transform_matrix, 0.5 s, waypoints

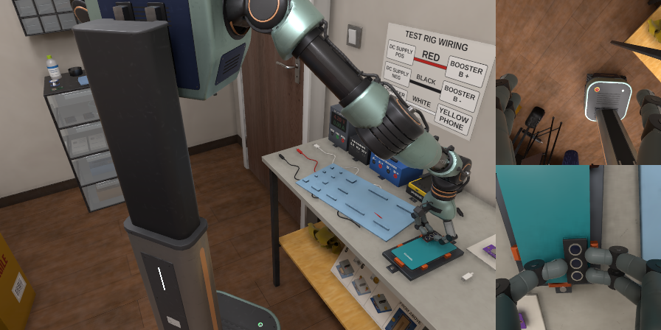R 257 -625 27, 0 0 -100, 62 78 0, 17, tips 0 -20 130, 12 15 131, -12 15 131. L 540 307 251, 0 0 -100, 0 -100 0, 126, tips 0 75 145, 12 -74 147, -12 -74 147. Base. Camera -626 -538 775, 74 41 -54, 45 -89 -6
right matrix: -0.783 0.622 -0.003 0.257 0.622 0.783 0.000 -0.625 0.002 -0.002 -1.000 0.027; gripper: 0.017; thumb: 0.000 -0.020 0.130; index: 0.012 0.015 0.131; middle: -0.012 0.015 0.131
left matrix: 1.000 0.000 -0.002 0.540 0.000 -1.000 0.000 0.307 -0.002 0.000 -1.000 0.251; gripper: 0.126; thumb: 0.000 0.075 0.145; index: 0.012 -0.074 0.147; middle: -0.012 -0.074 0.147
base: 0.000 0.000 0.000

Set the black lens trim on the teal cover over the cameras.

right matrix: -0.783 0.622 -0.003 0.258 0.622 0.783 0.000 -0.625 0.002 -0.002 -1.000 0.024; gripper: 0.002; thumb: 0.000 -0.016 0.128; index: 0.012 0.012 0.129; middle: -0.012 0.012 0.130
left matrix: 1.000 0.000 -0.001 0.540 0.000 -1.000 0.000 0.307 -0.001 0.000 -1.000 0.251
